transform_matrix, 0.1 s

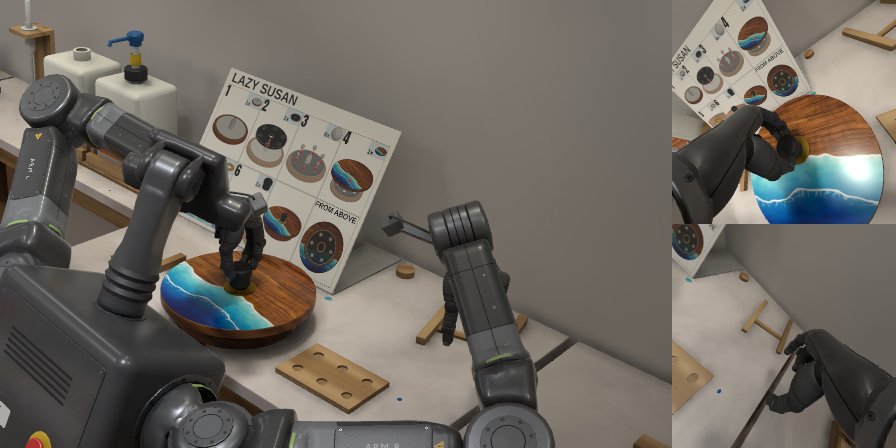R 572 -207 129, 0 1 -100, 95 32 1, 47, tips 15 4 123, 15 89 124, 6 43 74, -10 40 66, -22 39 60. L 459 152 93, 0 0 -100, -96 -29 0, 32, tips 14 -25 124, 24 -73 125, 6 -72 125, -10 -40 61, -21 -40 55. Camera -443 -940 890, 64 63 -45, 72 -69 7
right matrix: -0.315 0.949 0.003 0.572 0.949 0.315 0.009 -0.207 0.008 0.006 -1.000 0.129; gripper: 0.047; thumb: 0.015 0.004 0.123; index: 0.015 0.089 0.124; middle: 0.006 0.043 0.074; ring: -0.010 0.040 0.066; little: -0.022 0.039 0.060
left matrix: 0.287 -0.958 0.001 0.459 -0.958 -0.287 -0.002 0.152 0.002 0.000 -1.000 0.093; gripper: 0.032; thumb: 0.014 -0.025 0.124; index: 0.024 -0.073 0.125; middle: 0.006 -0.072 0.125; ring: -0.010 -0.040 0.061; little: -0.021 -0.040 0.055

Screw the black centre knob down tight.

right matrix: -0.315 0.949 0.002 0.572 0.949 0.315 0.010 -0.207 0.008 0.005 -1.000 0.128; thumb: 0.014 0.004 0.123; index: 0.015 0.090 0.124; ring: -0.010 0.041 0.066; little: -0.021 0.039 0.060
left matrix: -0.178 -0.984 -0.002 0.460 -0.984 0.178 -0.002 0.152 0.002 0.002 -1.000 0.093; gripper: 0.017; thumb: 0.016 -0.036 0.121; index: 0.023 -0.067 0.124; middle: 0.006 -0.065 0.124; ring: -0.010 -0.040 0.059; little: -0.021 -0.040 0.054
